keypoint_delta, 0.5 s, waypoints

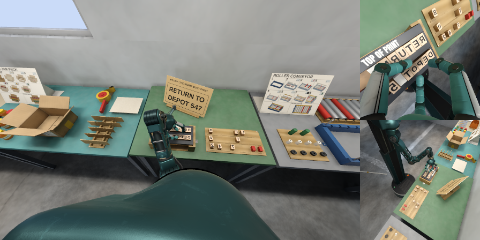R -9 599 351, 54 84 -3, 36 -26 -90, 41, tips 0 -29 153, 25 14 152, -25 14 152. Base. Camera 1554, 0 81 59, 100 0 0

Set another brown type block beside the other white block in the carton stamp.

R692514507501500500501500500t500501500i500500500m500500500 B500500500
